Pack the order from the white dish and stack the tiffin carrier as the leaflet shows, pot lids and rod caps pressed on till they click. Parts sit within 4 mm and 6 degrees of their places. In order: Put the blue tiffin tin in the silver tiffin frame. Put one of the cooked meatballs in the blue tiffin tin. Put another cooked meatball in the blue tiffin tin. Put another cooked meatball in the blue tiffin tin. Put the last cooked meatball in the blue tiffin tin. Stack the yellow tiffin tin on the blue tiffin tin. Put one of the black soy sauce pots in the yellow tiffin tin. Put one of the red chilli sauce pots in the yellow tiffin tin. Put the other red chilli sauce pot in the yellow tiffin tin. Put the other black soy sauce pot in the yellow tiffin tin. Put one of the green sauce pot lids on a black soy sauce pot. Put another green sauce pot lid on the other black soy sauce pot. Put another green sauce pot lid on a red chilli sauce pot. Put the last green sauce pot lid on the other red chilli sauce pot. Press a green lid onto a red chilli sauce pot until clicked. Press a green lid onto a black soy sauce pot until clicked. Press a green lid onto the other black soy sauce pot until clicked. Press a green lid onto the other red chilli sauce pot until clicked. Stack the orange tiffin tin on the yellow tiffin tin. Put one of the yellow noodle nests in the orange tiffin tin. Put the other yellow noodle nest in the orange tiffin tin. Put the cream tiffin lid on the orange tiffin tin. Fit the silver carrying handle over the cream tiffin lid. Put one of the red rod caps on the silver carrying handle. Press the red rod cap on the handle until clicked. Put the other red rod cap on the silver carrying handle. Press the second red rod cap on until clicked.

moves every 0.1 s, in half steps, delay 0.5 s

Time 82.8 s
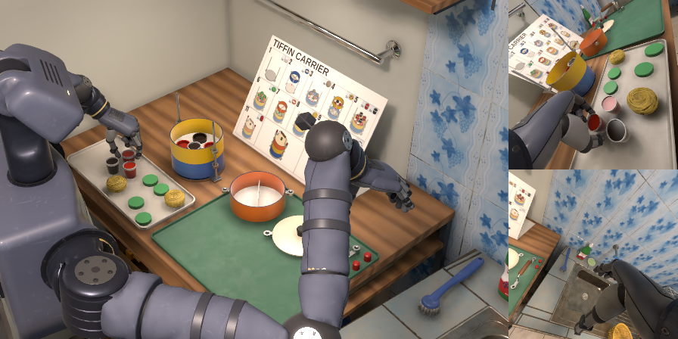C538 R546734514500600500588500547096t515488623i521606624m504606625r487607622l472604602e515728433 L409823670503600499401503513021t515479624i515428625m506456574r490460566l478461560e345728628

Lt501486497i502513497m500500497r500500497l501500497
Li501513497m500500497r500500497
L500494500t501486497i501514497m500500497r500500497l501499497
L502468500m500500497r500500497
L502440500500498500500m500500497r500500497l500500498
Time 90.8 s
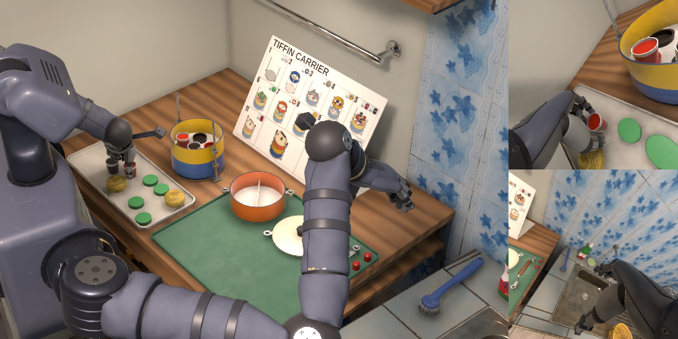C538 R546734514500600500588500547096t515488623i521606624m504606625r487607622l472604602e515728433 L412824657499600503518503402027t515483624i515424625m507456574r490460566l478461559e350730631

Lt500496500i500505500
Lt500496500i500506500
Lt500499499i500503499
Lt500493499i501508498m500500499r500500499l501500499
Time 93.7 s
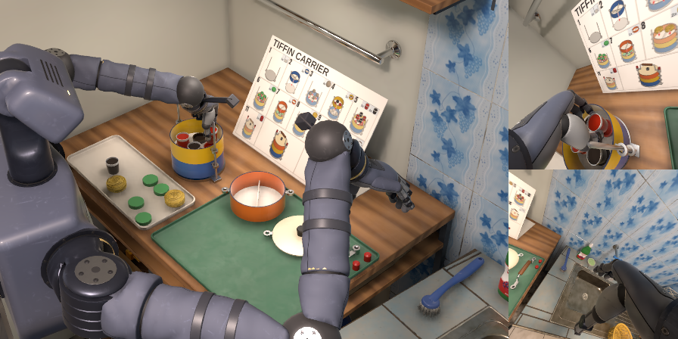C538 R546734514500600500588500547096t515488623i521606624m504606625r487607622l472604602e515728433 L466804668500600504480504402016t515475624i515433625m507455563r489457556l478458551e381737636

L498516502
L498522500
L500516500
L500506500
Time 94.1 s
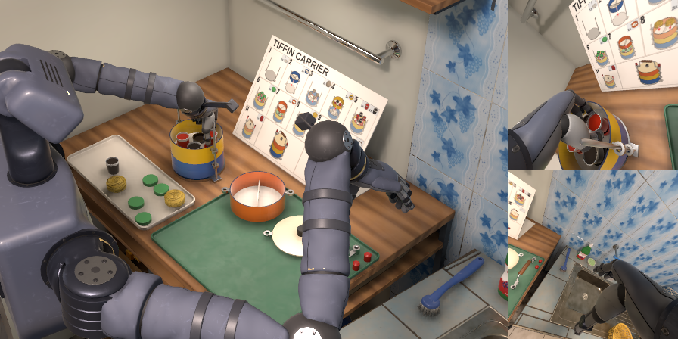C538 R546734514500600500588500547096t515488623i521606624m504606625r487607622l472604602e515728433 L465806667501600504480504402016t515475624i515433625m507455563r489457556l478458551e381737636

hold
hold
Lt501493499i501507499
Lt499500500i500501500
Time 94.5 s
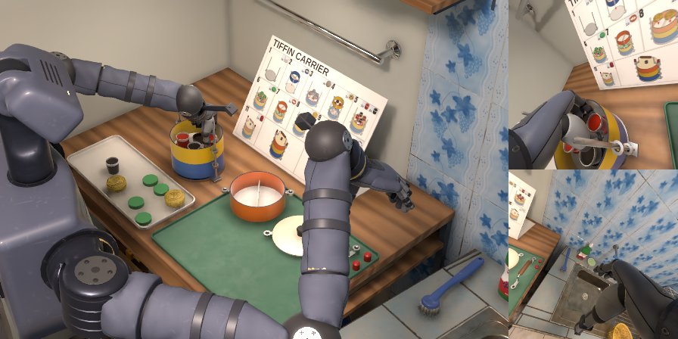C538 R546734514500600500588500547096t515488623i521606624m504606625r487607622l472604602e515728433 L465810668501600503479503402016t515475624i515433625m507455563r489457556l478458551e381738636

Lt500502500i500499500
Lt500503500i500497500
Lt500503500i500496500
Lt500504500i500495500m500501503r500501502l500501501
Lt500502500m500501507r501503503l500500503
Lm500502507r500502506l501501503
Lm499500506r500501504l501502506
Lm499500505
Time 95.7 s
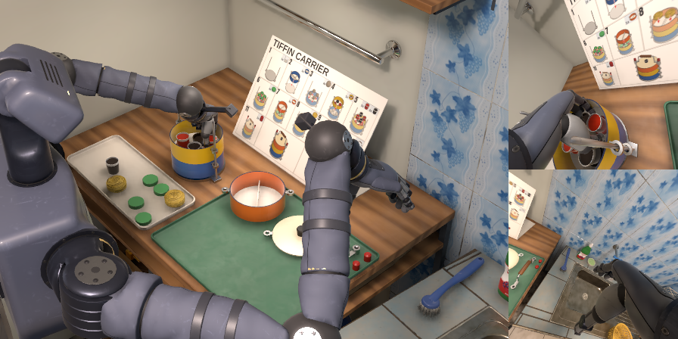C538 R546734514500600500588500547096t515488623i521606624m504606625r487607622l472604602e515728433 L465810668501600503479503402024t515481624i515426626m507457569r490460560l478459554e382739636

L418464462504524510500r500500502e407470490
L406488460504526510500l501500500e403476483
L400504467504526510500e401476475
L399516477504524510500
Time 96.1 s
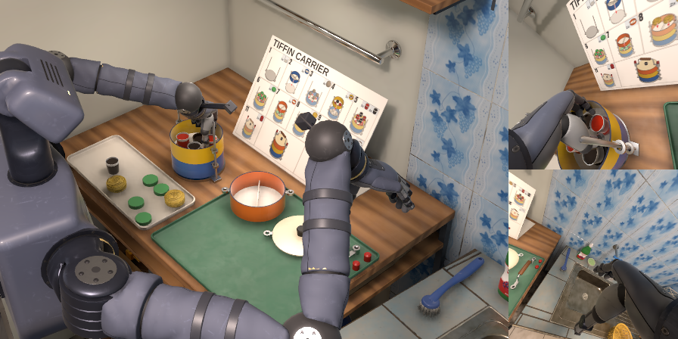C538 R546734514500600500588500547096t515488623i521606624m504606625r487607622l472604602e515728433 L465805667500600504477504403024t515481624i515425626m506457574r490460563l478460558e380737636

L399522487504524508500
L398526497504526508500
L398530505504526510500
L398534509504526510500
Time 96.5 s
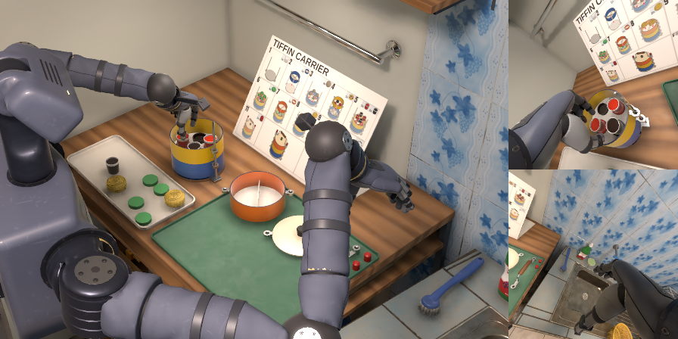C538 R546734513500600500588500547096t515488623i521606624m504606625r487607622l472604602e515728433 L449796661495600508461506408024t515481624i515425626m506457574r490460566l478461559e363730635

L404538511504524510500e442476457
L412544510504524508500e458484464
L430548509504522506500
L452552506502516506500
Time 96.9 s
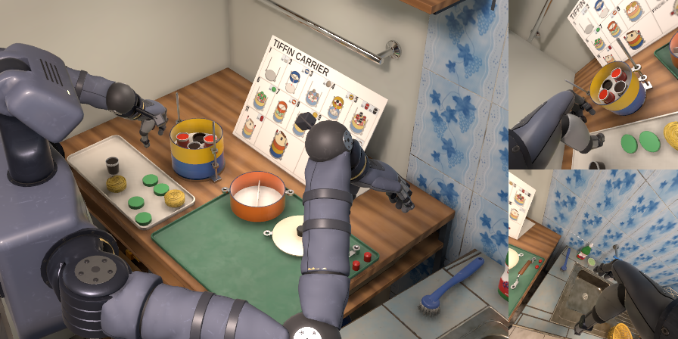C538 R546734514500600500588500547096t515488623i521606624m504606625r487607622l472604602e515728433 L427801658491599513444506417024t515481624i515425626m506457574r490460566l479461559e342724627

L476540503502510504500
L492520500
hold
hold
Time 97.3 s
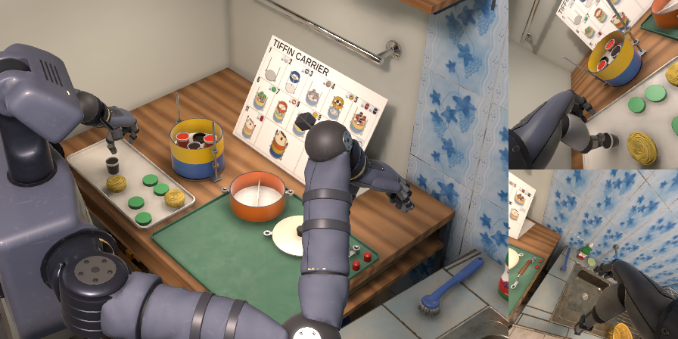C538 R546734513500600500588500547096t515488623i521606624m504606625r487607622l472604602e515728433 L407809660487597519430505429024t515481624i515425626m506457574r490460566l479461559e330719618

hold
hold
L500516502500502502500t501502500i500499500
L500530502
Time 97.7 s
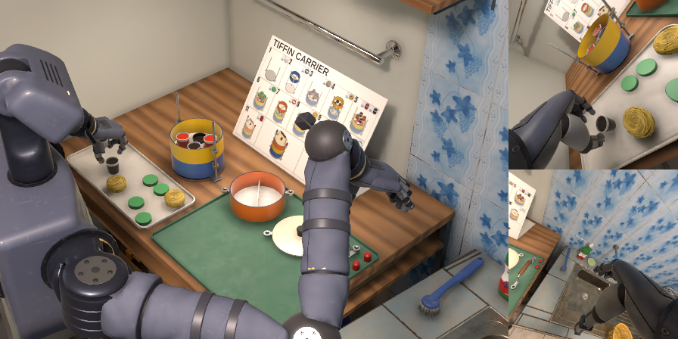C538 R546734514500600500588500547096t515488623i521606624m504606625r487607622l472604602e515728433 L400817661486597522424504436024t515481624i515425626m506457574r490460566l479461559e329718617

L502532502t500502500
L500526502
L500514500
hold
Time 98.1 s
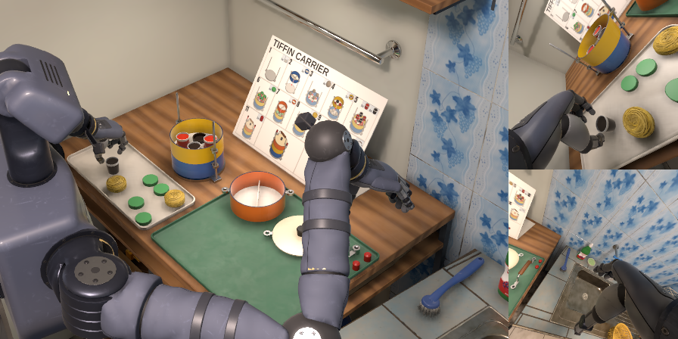C538 R546734514500600500588500547096t515488623i521606624m504606625r487607622l472604602e515728433 L400817661486597522424504435024t515481624i515425626m506457574r490460566l479461559e329719617

hold
Lt500495500i500505500
L500500500i500506500
Lt500495500i500506500
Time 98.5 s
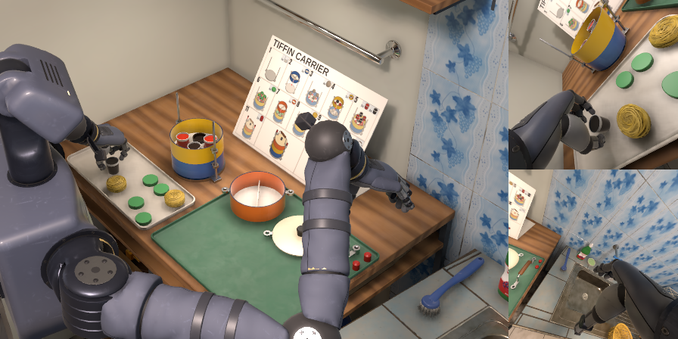C538 R546734514500600500588500547096t515488623i521606624m504606625r487607622l472604602e515728433 L400823662486596522423503436027t515483624i515424626m506457574r490460566l479461559e332721620

Lt500496500i500506500
Lt500496500i500506500
Lt500501500i500502499
Lt500495499i500507498
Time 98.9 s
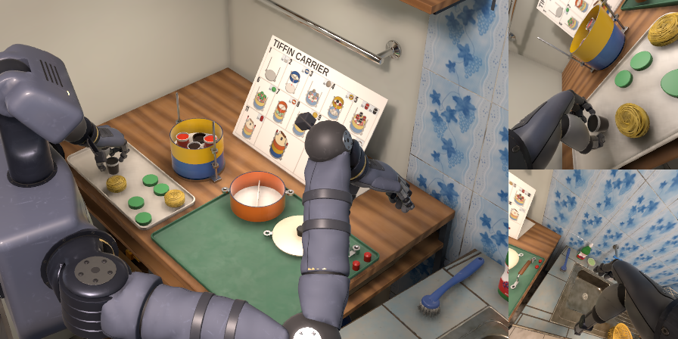C538 R546734514500600500588500547096t515488623i521606624m504606625r487607622l472604602e515728433 L400823662486596522423503436023t515480624i515427626m506457574r490460566l479461559e333721620

Lt501489498i501511497m500500497r500500497l500500497
L500494500t501484496i501514496
L500470500m500500497r500500497
L504442500500502500500t501485496i502514496m500500497r500500497l501499498
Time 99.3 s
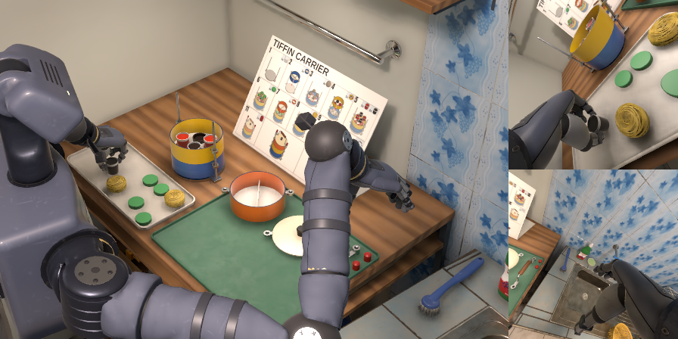C538 R546734514500600500588500547096t515488623i521606624m504606625r487607622l472604602e515728433 L400823662486596522423503436018t515477625i515432626m506457574r490460566l479461559e333721620

L526428499500512500500m500500497l501499498
L554426497500524500500m500500497r500500497l501499498
L574434497498532500500m500500497r500499497l500500498
L584440498498534500500
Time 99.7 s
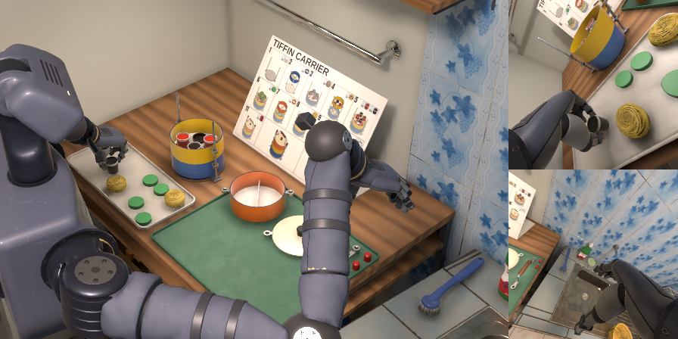C538 R546734514500600500588500547096t515488623i521606624m504606625r487607622l472604602e515728433 L400822662486596522423503436016t515476624i515433625m506457571r490460563l479461557e332721620

L588446502500534500500m500500497r500499498l500500498
L588448504500534498500
L589452510500534498500
L591458520500534500500m500499499r500499499l500499499
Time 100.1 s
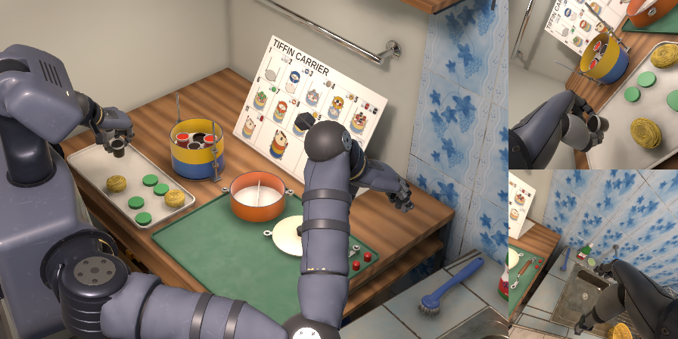C538 R546734513500600500588500547096t515488623i521606624m504606625r487607622l472604602e515728433 L408807661488596524416503446016t515476624i515433625m506457567r490460560l479459554e330716617

L592468534500534500500
L588480544500534500500
L585498554500534498500m500499499r499499499
L577516556502534498500e584552532
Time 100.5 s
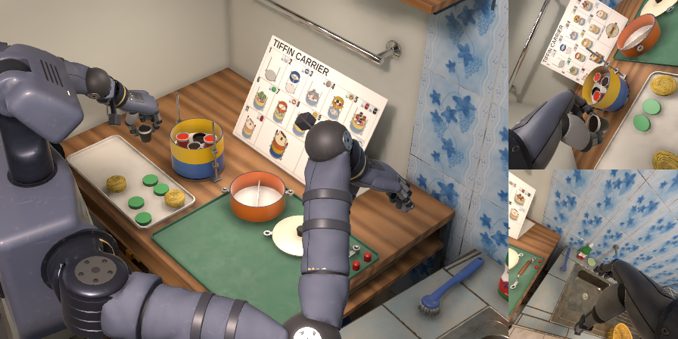C538 R546734514500600500588500547096t515488623i521606624m504606625r487607622l472604602e515728433 L427796662495597525405503468016t515476624i515433625m506457564r490459557l479459552e335716622

L554542543502530500500e573540523
L531562527502522500500
L513568511502512500500
L502556504
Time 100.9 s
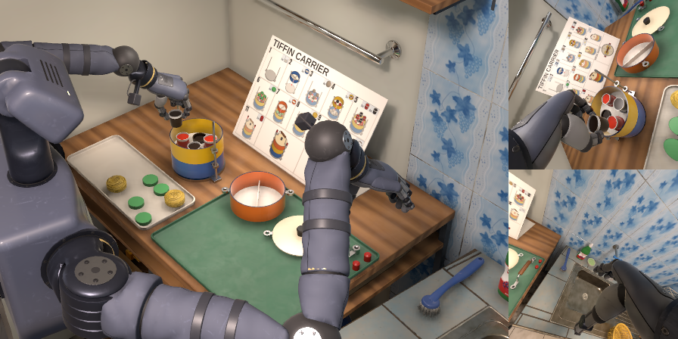C538 R546734514500600500588500547096t515488623i521606624m504606625r487607622l472604602e515728433 L447790669501597525400503493016t515476624i515433625m506456563r490458557l478459551e347725629

L498530500
hold
hold
hold
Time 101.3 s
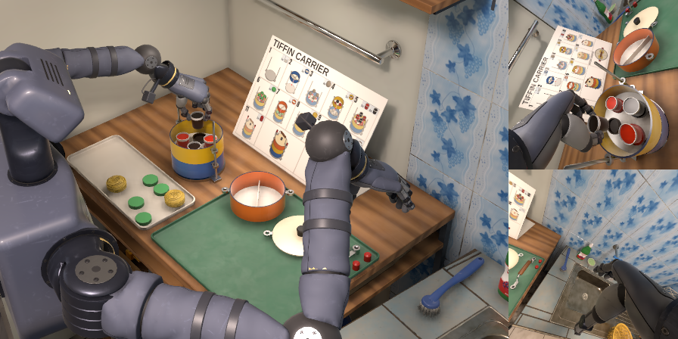C538 R546734514500600500588500547096t515488623i521606624m504606625r487607622l472604602e515728433 L457800678506597525401503512017t515476624i515433625m506455562r490458556l478458551e362735634

hold
L500502500
L502506498500502500500
L502516498
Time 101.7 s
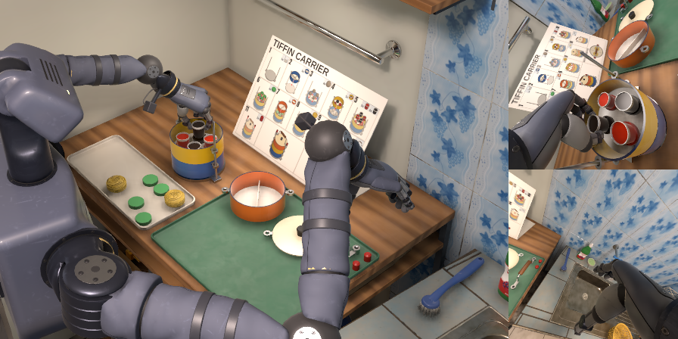C538 R546734514500600500588500547096t515488623i521606624m504606625r487607622l472604602e515728433 L457806678506597525401503513017t515476624i515433625m506455562r490458556l478458551e365738634

L500522500
L500516500
hold
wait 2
Lt500493499i501507499
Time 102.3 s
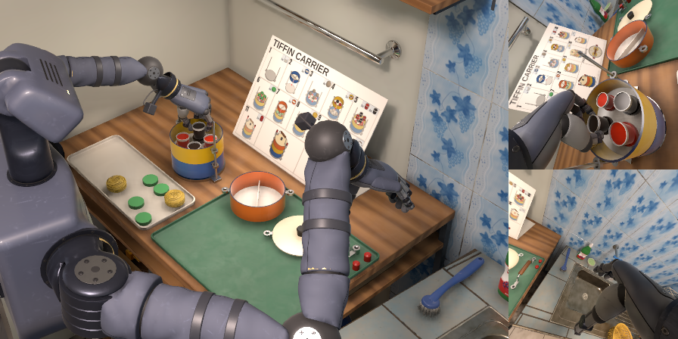C538 R546734514500600500588500547096t515488623i521606624m504606625r487607622l472604602e515728433 L458808677507597525401503514017t515476624i515433625m506455562r490458556l478458551e365739634

Lt500499500i500501500
Lt500502500i500499500
Lt500503500i500498500
Lt500503500i500497500
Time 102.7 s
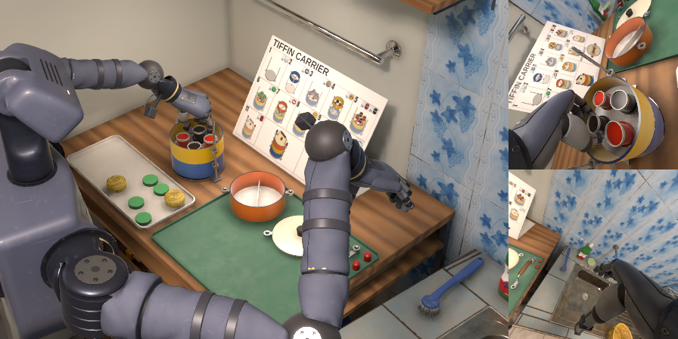C538 R546734514500600500588500547096t515488623i521606624m504606625r487607622l472604602e515728433 L458810678507597525401503514017t515476624i515433625m506455562r490458556l478458551e366739634

Lt500503500i500497500
Lt500501500i500496500m500501503r500501502l500501501
Lm500502507r500501504l501503503
Lm500502507r501503505l501502505
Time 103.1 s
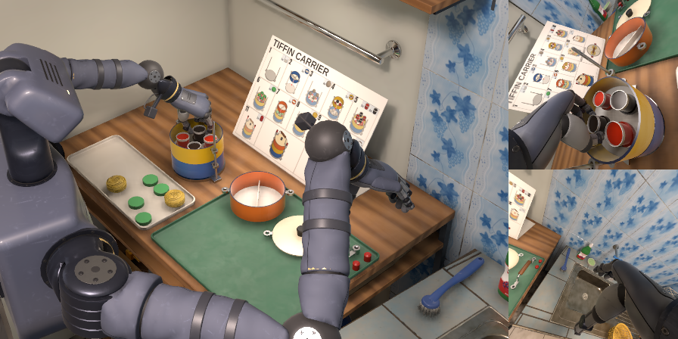C538 R546734514500600500588500547096t515488623i521606624m504606625r487607622l472604602e515728433 L458810677507597525401503514020t515478624i515432626m506455562r490458556l478458551e366739634

Li500499500m500500506r500501506
L498482500m500500505l500500502
L498452498498500500500m500500502r500499503l500500502
L483436489494500500500m500500502r500500502
L458444468490500502500r500500502l501500502
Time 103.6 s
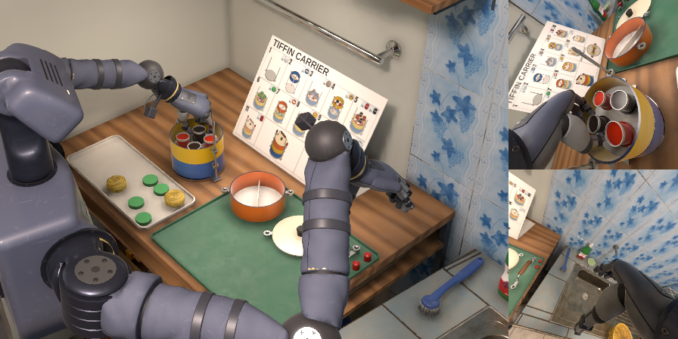C538 R546734514500600500588500547096t515488623i521606624m504606625r487607622l472604602e515728433 L458810678507597525401503514024t515480624i515427626m506457567r490459559l478461554e366739634

L438464453488500503500
L427486443488500503500l500500501
L425498439488500503500l500500501
L427502435486500503500
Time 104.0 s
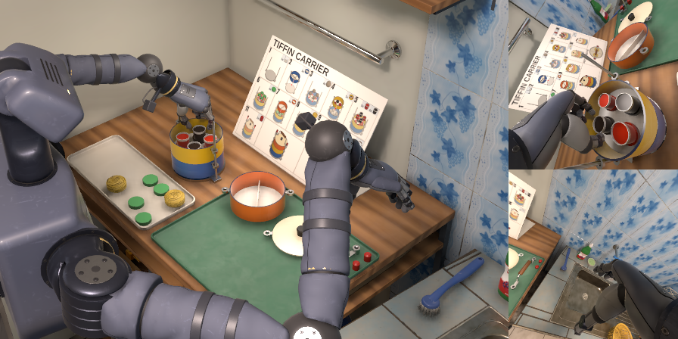C538 R546734514500600500588500547096t515488623i521606624m504606625r487607622l472604602e515728433 L457803677507597524401503514024t515480624i515426626m506457573r490460564l478461557e364738634

L431512437486500503500
L435532443486500503500
L448554456488500503500
L467572472488500503500
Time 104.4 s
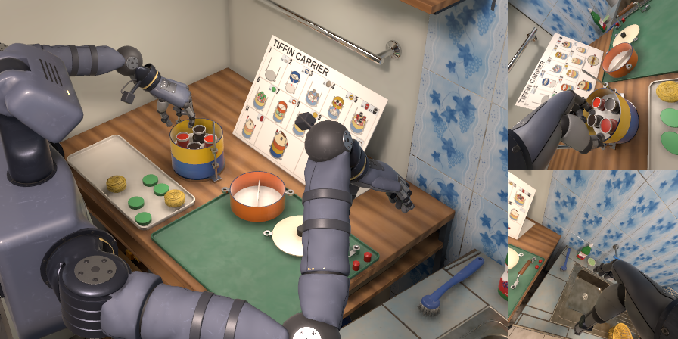C538 R546734514500600500588500547096t515488623i521606624m504606625r487607622l472604602e515728433 L444797667505598517401503513024t515480624i515426626m506457574r490460566l479461559e352729631

L481574487488500503500
L492566494492500502500
L498544498496500502500
L500518498
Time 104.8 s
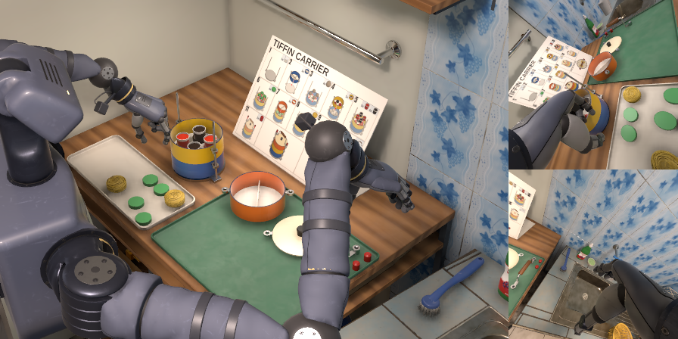C538 R546734513500600500588500547096t515488623i521606624m504606625r487607622l472604602e515728433 L429802654503600508401502513024t515480624i515426626m506457574r490460566l479461560e341719626

hold
hold
L500500500
L500510502498502500500t500505500i500495500
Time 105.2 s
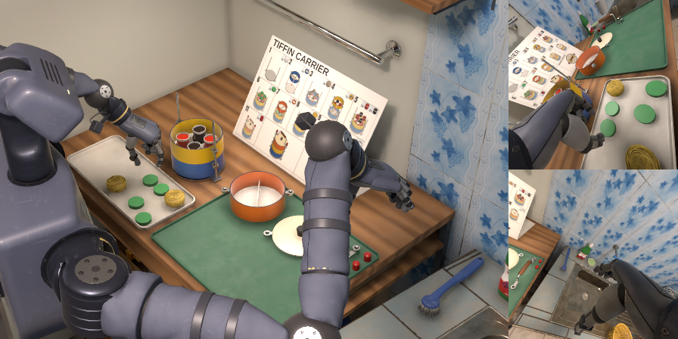C538 R546734514500600500588500547096t515488623i521606624m504606625r487607622l472604602e515728433 L426816651501600501401501513024t515480624i515426626m506457574r490460566l479461560e343722627

L500528502
L502540500
L500540500
L500534500
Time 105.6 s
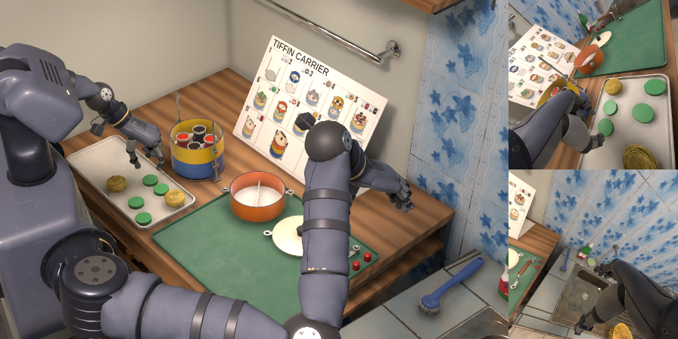C538 R546734513500600500588500547096t515488623i521606624m504606625r487607622l472604602e515728433 L425817650501600500401501513024t515480624i515426626m506457574r490460566l479461560e344723628

L500526500
L500516500
hold
hold
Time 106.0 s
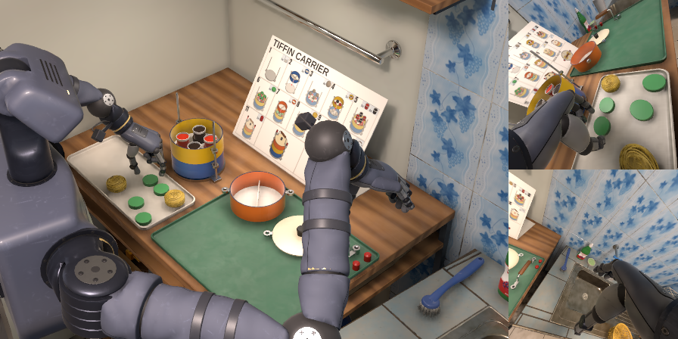C538 R546734514500600500588500547096t515488623i521606624m504606625r487607622l472604602e515728433 L426823651501600499401501514031t514485624i515421626m506457574r490460566l479461560e346726629

hold
Lt501495501i500505500
hold
L500504498t500494500i500506500
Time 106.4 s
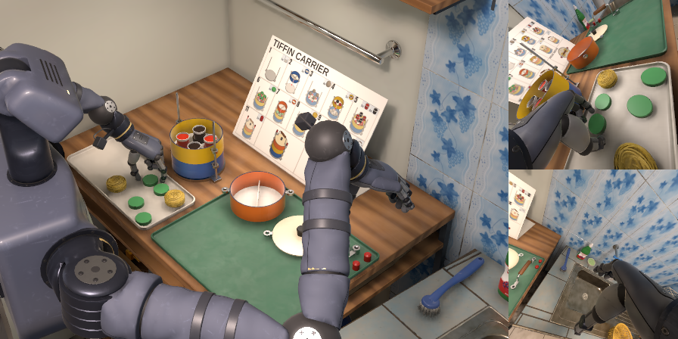C538 R546734513500600500588500547096t515488623i521606624m504606625r487607622l472604602e515728433 L426828651501600499401501513031t515485624i515421626m506457574r490460566l479461560e348729630

Li500506500
Lt500494500i500506500
Li500507500
Lt500498499i500503499
Lt501493498i501506498r500500499l500500499
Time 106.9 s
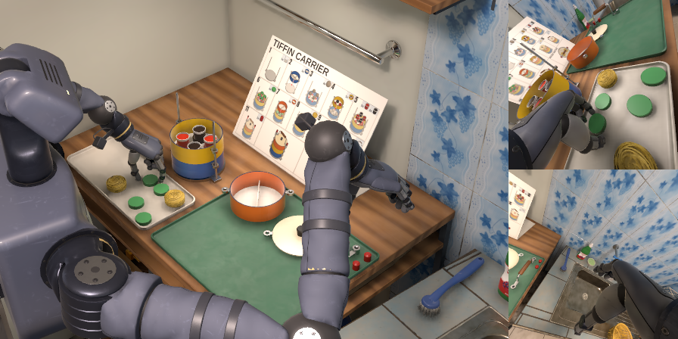C538 R546734513500600500588500547096t515488623i521606624m504606625r487607622l472604602e515728433 L425828651501600500401501513028t515484625i515425626m506457574r490460566l479461560e348729630

Lt501488498i501510498m500500497r500500497l501500497
Lt501486498i501511498
L500498500t501487498m500500497r500500497l501499497
L500472500t501487498i501511497m500500497r500500497
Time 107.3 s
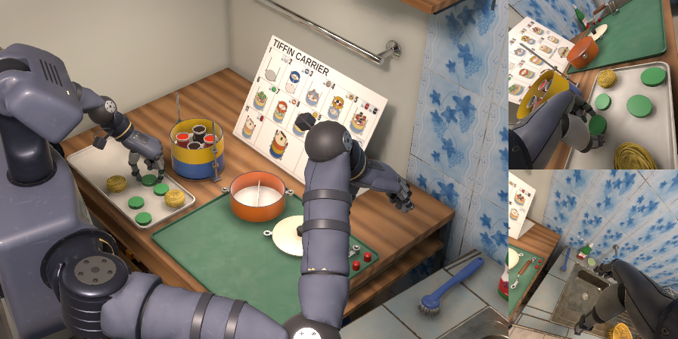C538 R546734513500600500588500547096t515488623i521606624m504606625r487607622l472604602e515728433 L426828651501600500401501513024t514482625i515429626m506457574r490460566l479461560e348729630

L504438500m500500497r500500497l500500498
L516410499500502498500m500500497r500500497l500500498
L532402496500504500500
L552408498500506500500t501487498i502511498m500500497r500499497l500499498
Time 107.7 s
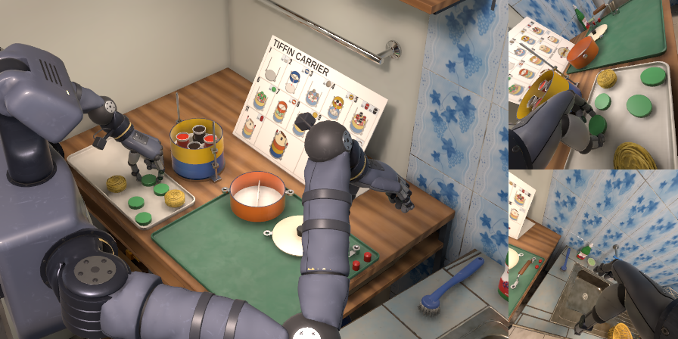C538 R546734513500600500588500547096t515488623i521606624m504606625r487607622l472604602e515728433 L425828651501600500401501513022t514481624i515431625m506457571r490460563l479461557e348729630

L570418503
L583432512500504500500
L587448524500504500500m500499498r500499498l500499499
L582482536500506500500e573546529
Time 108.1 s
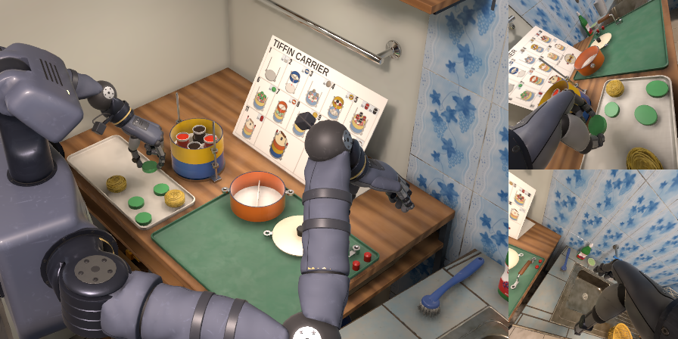C538 R546734514500600500588500547096t515488623i521606624m504606625r487607622l472604602e515728433 L428814651502600500401502515022t514481624i514431625m506457567r490460560l479460554e345724628

L570516543e577542524
L544540532500504500500i502512497m500499499r499498499l500499499
L517548513
L502532502
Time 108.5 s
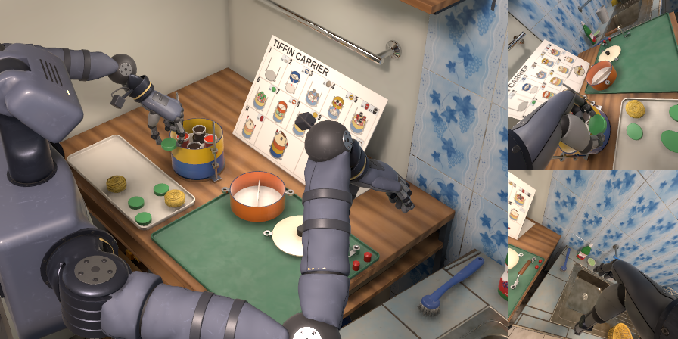C538 R546734514500600500588500547096t515488623i521606624m504606625r487607622l472604602e515728433 L443797652502600500402501518022t515480624i515430625m506457565r490459557l478459552e348726630

hold
L498500500
hold
hold
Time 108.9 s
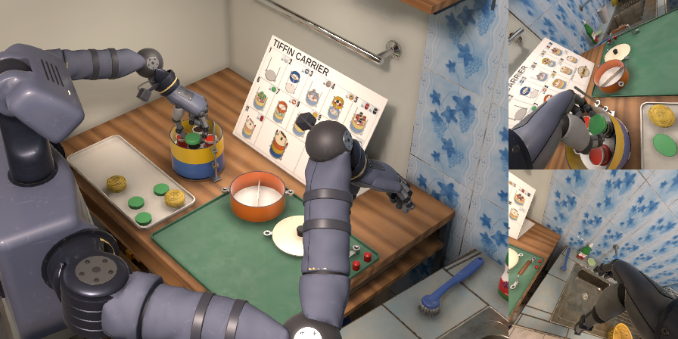C538 R546734514500600500588500547096t515488623i521606624m504606625r487607622l472604602e515728433 L456801659501600499402501521023t515480624i515430625m506455563r490457556l478458551e362735634

hold
L498500500
L498504500
L500510500
